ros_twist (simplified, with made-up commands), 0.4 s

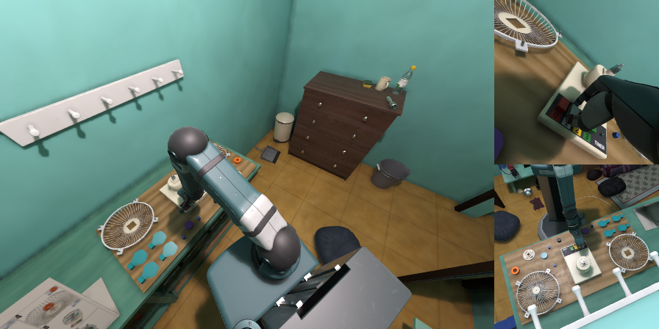R 545 175 835, 2 1 -100, 95 30 2, 7, tips 13 32 124, 16 63 125, 7 45 63. Base. Camera 1 130 1667, 54 -35 -77, -54 -84 0

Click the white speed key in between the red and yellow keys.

twist: {linear: {x: 0.001, y: 0.001, z: 0.018}, angular: {x: -0.03, y: -0.01, z: 0.07}}
gripper: {position: 0.000}
thumb: {thumb_x: 0.000, thumb_y: 0.000, thumb_z: 0.000}
index: {index_x: 0.000, index_y: 0.000, index_z: 0.000}
middle: {middle_x: 0.000, middle_y: 0.000, middle_z: 0.000}
cmd_vel: {linear: {x: 0.000, y: 0.000}, angular: {z: 0.000}}
